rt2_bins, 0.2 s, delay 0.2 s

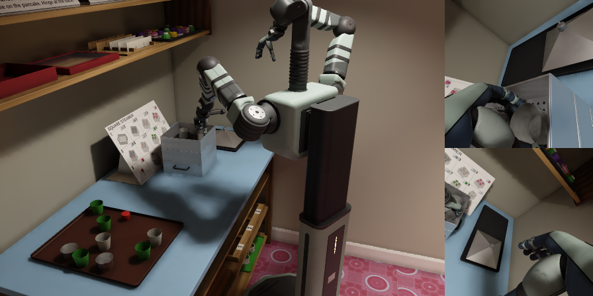R 401 -204 517, -1 0 -100, 100 0 -1, 81, tips 13 -10 103, 18 89 104, 3 90 105, -11 90 102. L 603 16 165, 1 1 -100, -96 29 -1, 57, tips 13 -4 105, 20 -74 106, 5 -74 106, -9 -34 54. Base. Camera -771 1059 863, 69 -59 -42, -66 -75 -3

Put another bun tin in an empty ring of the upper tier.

0 128 128 128 128 128 128 0 128 128 128 128 128 128 128 128 128 128 128 128 122 140 148 128 128 136 56 128 128 128 128 128 128 128 128 128 128 128 128 128 128 128
